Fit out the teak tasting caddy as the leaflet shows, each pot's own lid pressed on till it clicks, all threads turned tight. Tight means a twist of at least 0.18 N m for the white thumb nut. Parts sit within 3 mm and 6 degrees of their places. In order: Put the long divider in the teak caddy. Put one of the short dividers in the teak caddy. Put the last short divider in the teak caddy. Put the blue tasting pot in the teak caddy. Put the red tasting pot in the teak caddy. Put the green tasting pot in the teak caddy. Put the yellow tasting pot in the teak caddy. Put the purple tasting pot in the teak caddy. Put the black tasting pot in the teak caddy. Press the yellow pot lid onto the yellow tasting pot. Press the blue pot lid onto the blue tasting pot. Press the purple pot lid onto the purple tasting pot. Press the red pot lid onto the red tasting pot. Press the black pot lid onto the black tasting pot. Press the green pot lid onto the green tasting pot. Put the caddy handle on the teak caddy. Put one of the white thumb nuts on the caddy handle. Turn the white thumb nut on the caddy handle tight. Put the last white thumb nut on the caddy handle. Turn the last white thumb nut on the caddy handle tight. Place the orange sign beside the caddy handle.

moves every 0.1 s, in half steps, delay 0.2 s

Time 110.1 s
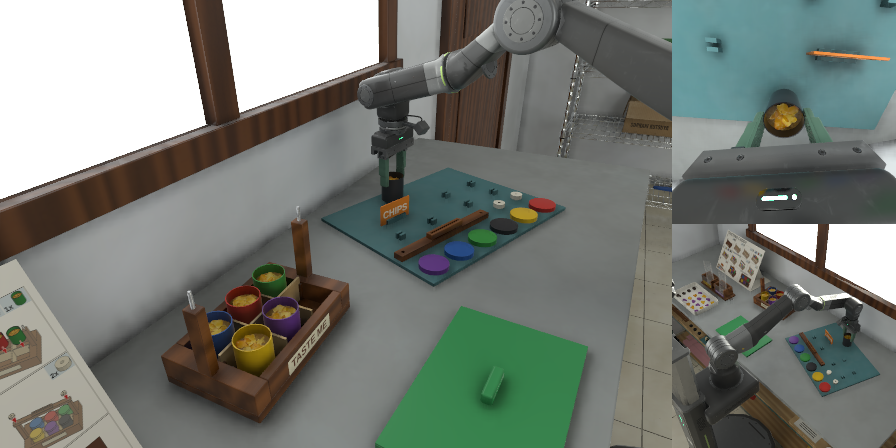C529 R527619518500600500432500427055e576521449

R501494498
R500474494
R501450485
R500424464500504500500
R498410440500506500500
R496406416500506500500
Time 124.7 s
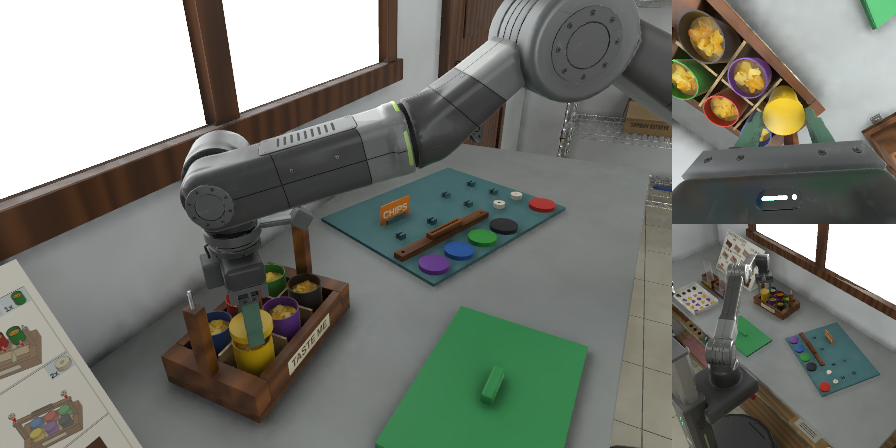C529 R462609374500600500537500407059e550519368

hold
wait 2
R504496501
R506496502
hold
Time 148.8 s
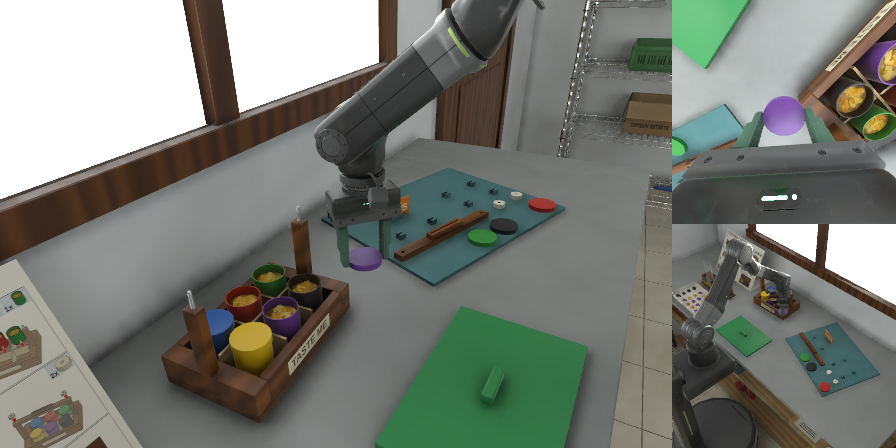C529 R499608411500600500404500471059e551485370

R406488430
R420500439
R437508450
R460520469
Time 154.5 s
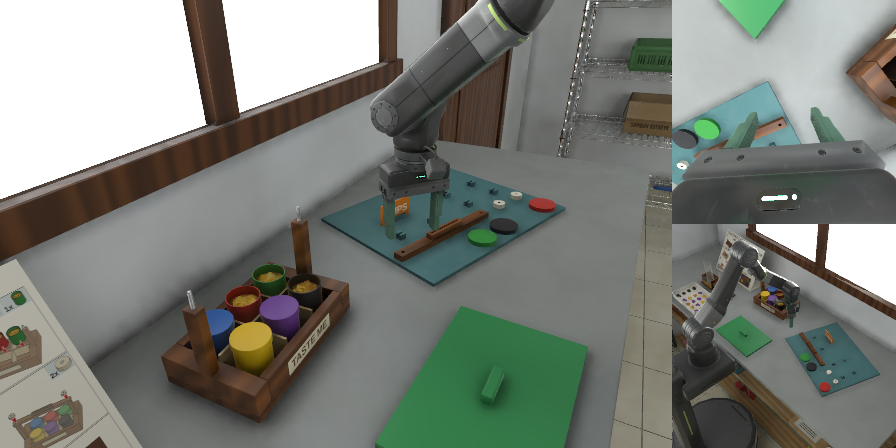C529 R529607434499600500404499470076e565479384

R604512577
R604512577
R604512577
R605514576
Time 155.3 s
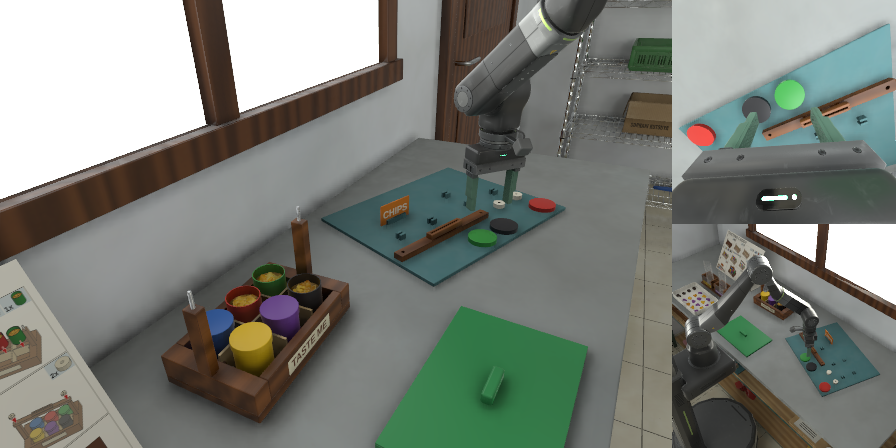C529 R577613471499600499405499470076e589484412

R603520575
R601522574
R596526570
R586528563
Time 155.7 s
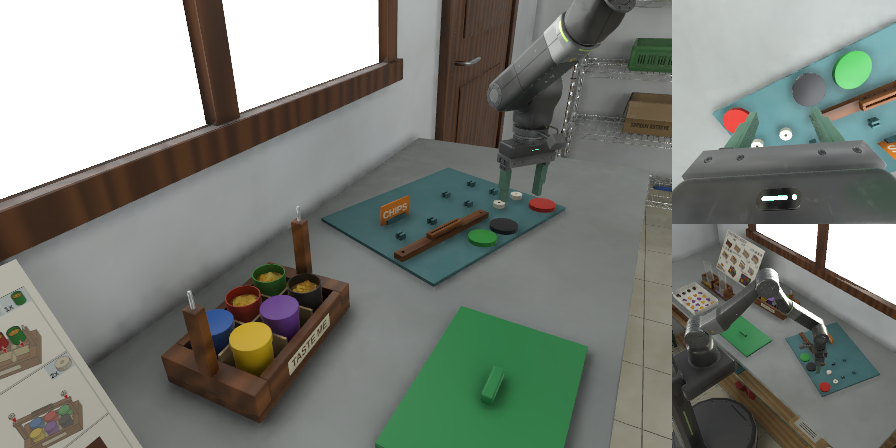C529 R599618487499600499405499470076e602493423

R565530544
R539526527
R517514510
hold
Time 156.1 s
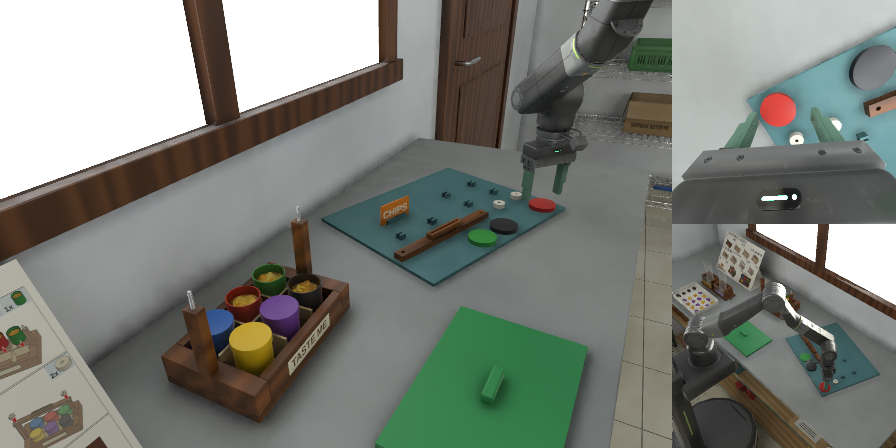C529 R613624498499600499404499470076e609500430

R501498498
hold
hold
hold
R497498497
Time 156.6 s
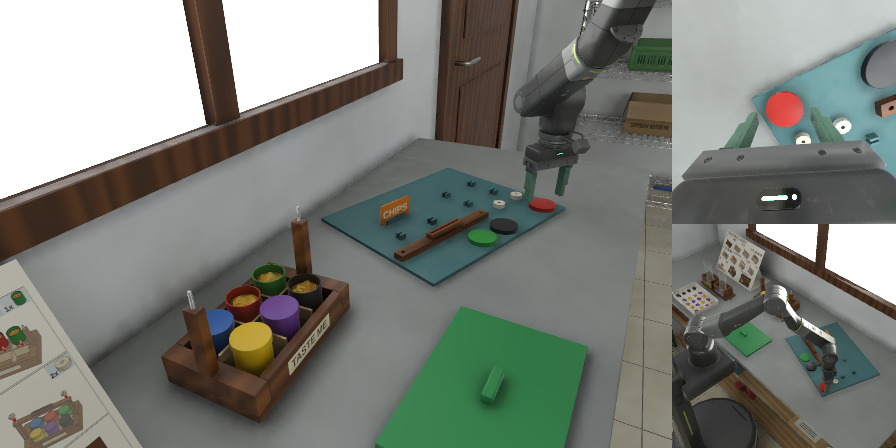C529 R614626499500600500404500470076e610502432

R498496495
R498496495
hold
hold
hold
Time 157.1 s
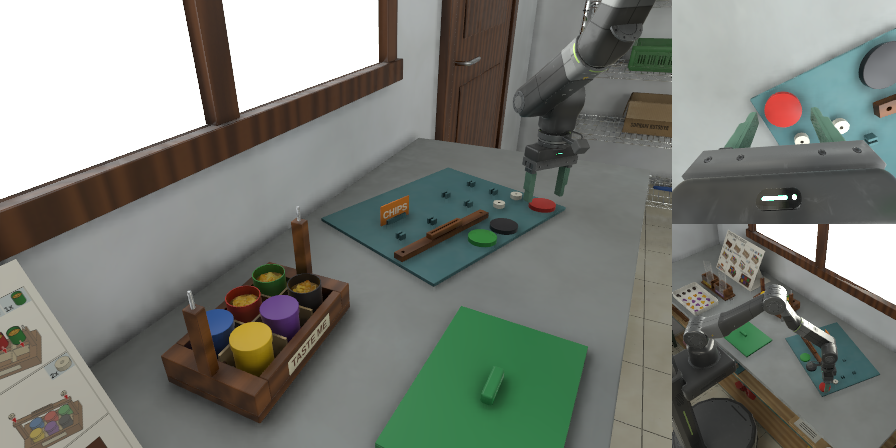C529 R614625498500600500404500470076e609502432

R503506499
R503516499
R503522499
R501522498
R501516496
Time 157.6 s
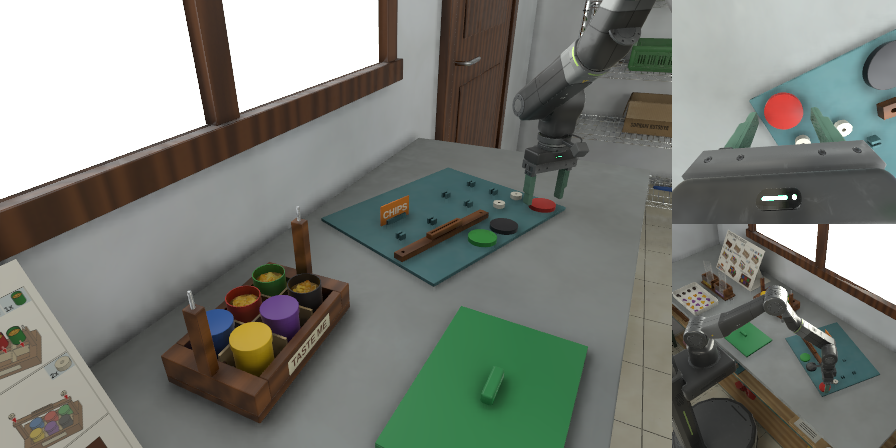C529 R614629499500600500404500470076e609504433

R499508496
hold
R501498498
R501498498500500500460
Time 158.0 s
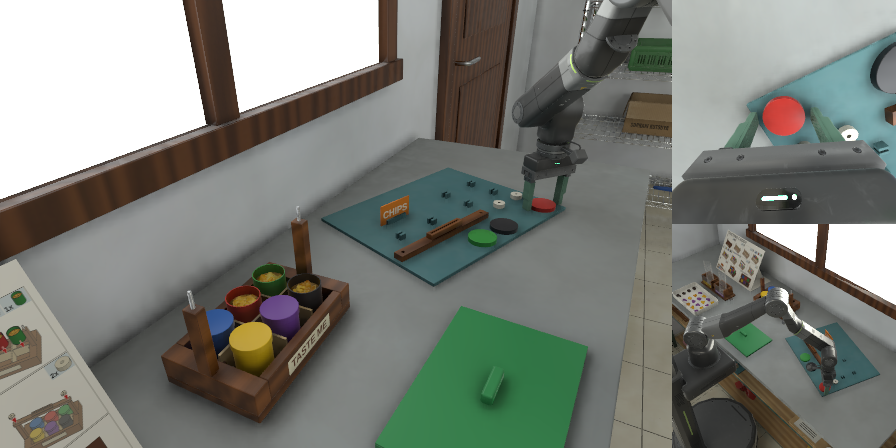C529 R614631498500600500404500470076e609506434

R501498498500502500460
R501498498500500500460
R501498498500500500460
R501498498500500500490
R501498498500500500490
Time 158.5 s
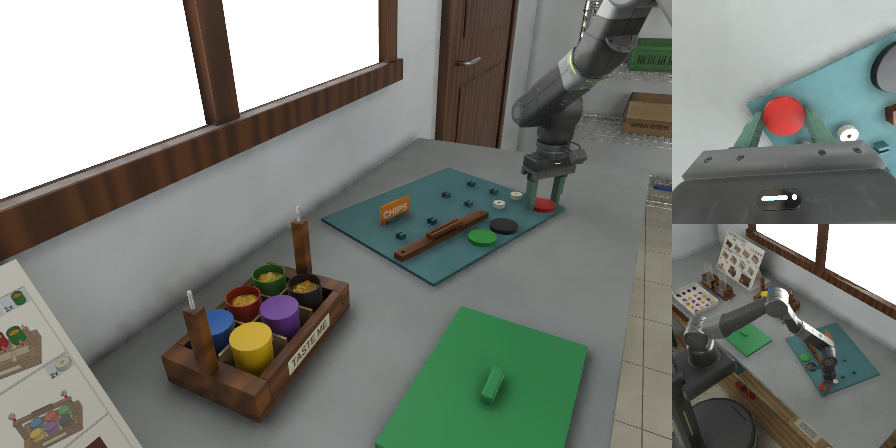C529 R614631498500600500404500471059e609506434

R501498498500500500490
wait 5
R495476490
R486452480
R464434459
R441430439
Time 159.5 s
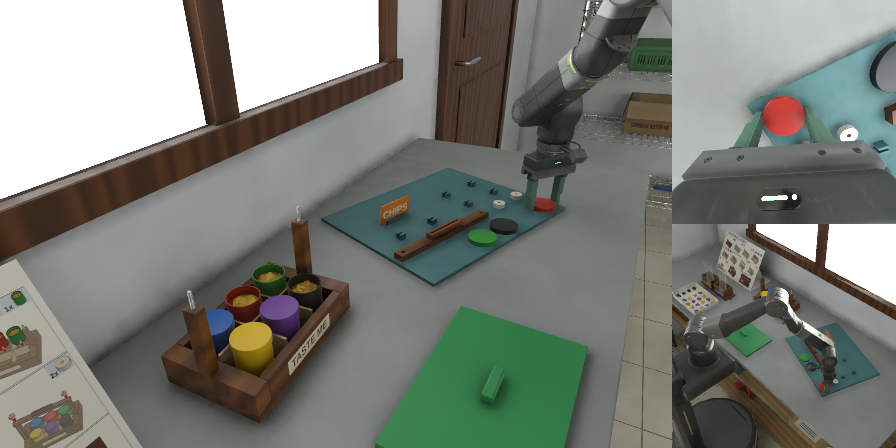C529 R614630498500600499404500471059e609505433

R425432424
R418440415
R412448413
R408452414
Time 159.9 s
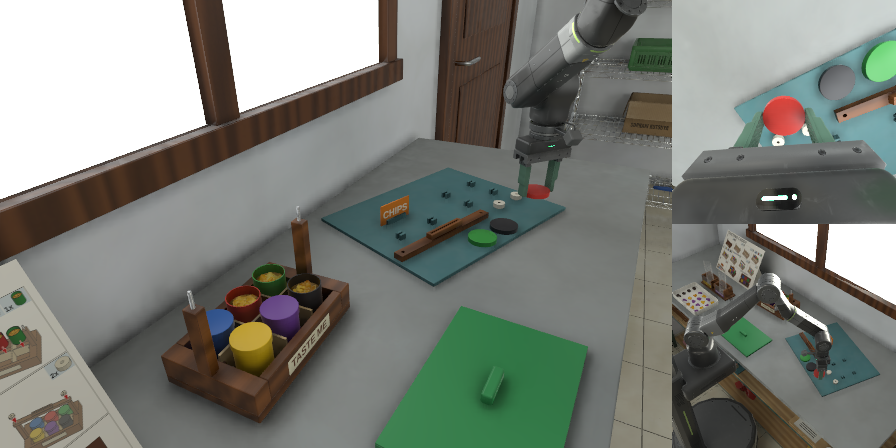C529 R602616486500600500404500471059e603490422

R405456415
R403458414
R401462416
R399464419
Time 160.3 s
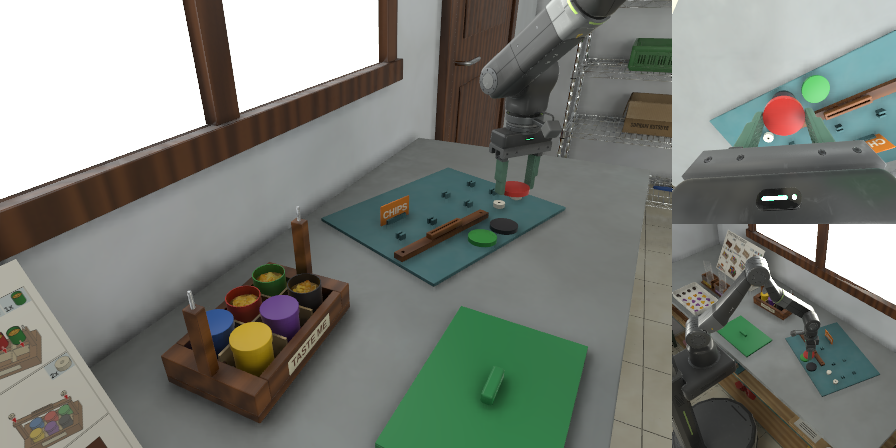C529 R580604466500600500404500471059e592476403

R397466421
R394468422
R393472424
R393474426
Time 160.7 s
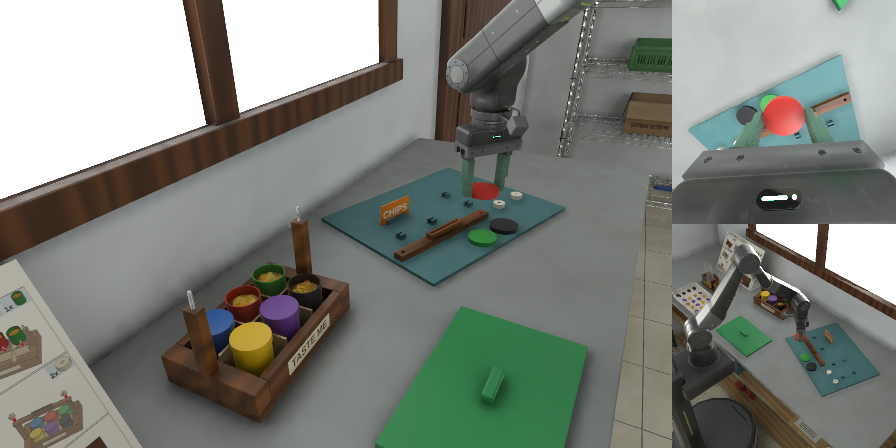C529 R557597449500600500404500471059e583470389

R390476429
R387478430
R386482434
R385486436
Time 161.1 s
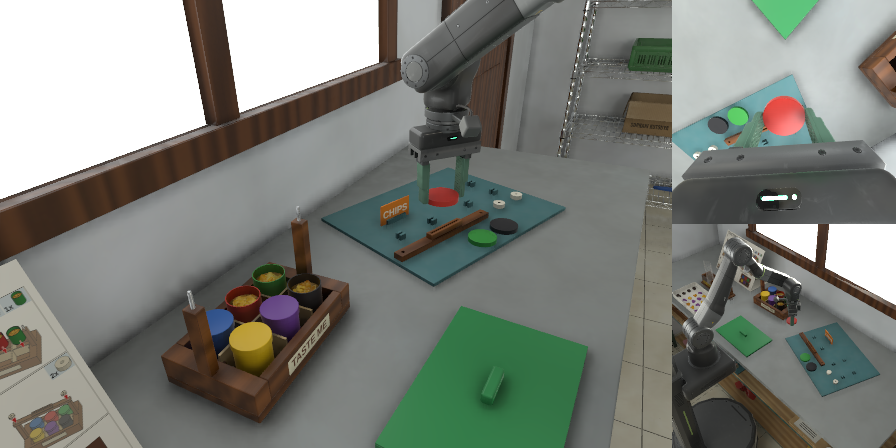C529 R533591433500600500404500471059e574470378

R382488437
R382490439
R382496443
R382502445
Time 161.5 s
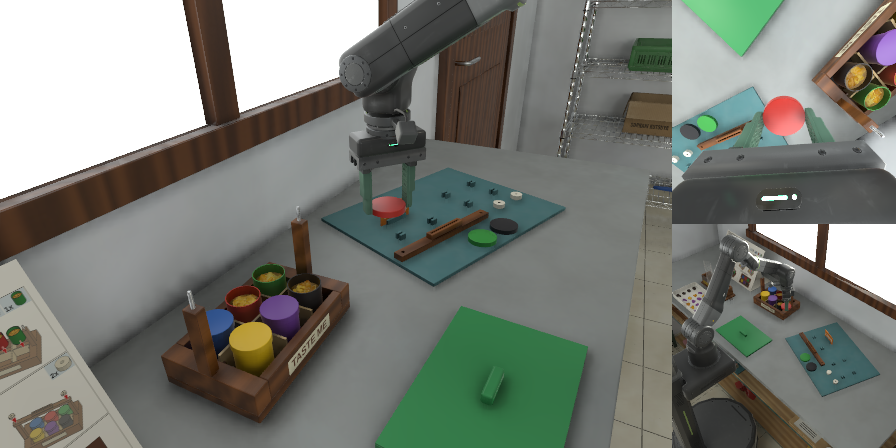C529 R511589421500600500404500471059e566473373

R378508448
R378514450
R381526453
R388540458
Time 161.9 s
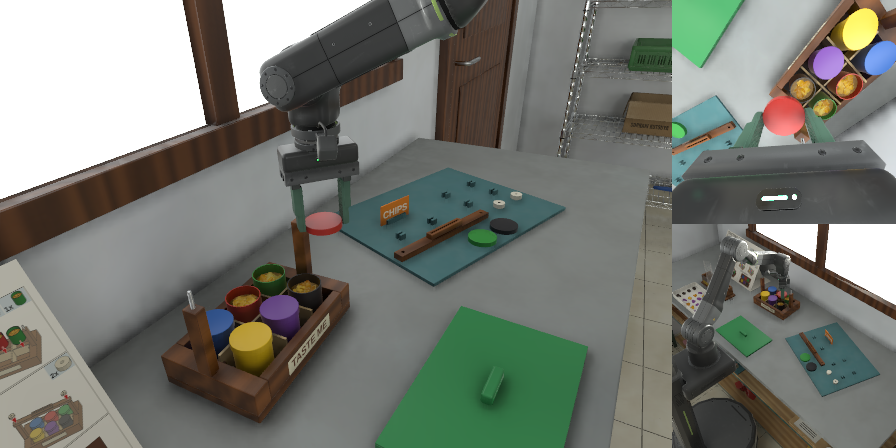C529 R481590407500600500404500471059e548486366

R408558467
R430570477
R460568488501500503500
R486554497
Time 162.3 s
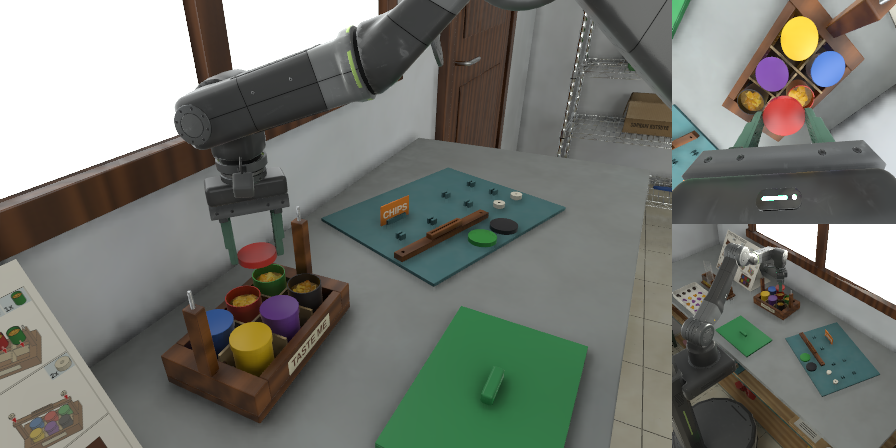C529 R460598399501600500404500471059e536500363

R499528502
R504508501
hold
hold
